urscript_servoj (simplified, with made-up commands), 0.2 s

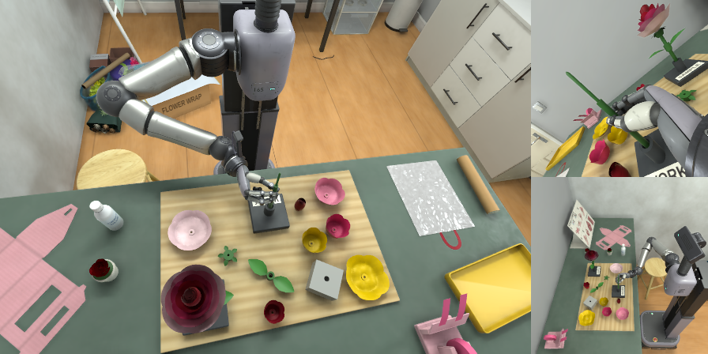R joints 77 69 75 135 -40 44 26, 474 -40 1098, 42 91 3, 91 -42 -6, 3, tips 13 31 105, 21 46 107, 5 48 105, -9 36 47. Torso joints 841. Base. Camera 761 -179 1713, -47 18 -86, 18 98 10
servoj([1.3387, 1.2006, 1.3027, 2.3535, -0.6939, 0.7637, 0.4600])
rq_move(244)
set_thumb([0.013, 0.031, 0.105])
set_index([0.021, 0.046, 0.107])
set_middle([0.005, 0.048, 0.105])
set_ring([-0.009, 0.036, 0.047])
set_torso([0.841])
set_base([0.000, 0.000, 0.0000])

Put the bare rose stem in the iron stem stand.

servoj([1.3231, 1.1937, 1.2968, 2.3409, -0.7230, 0.7679, 0.4777])
rq_move(255)
set_thumb([0.016, 0.047, 0.100])
set_index([0.018, 0.036, 0.103])
set_middle([0.005, 0.043, 0.103])
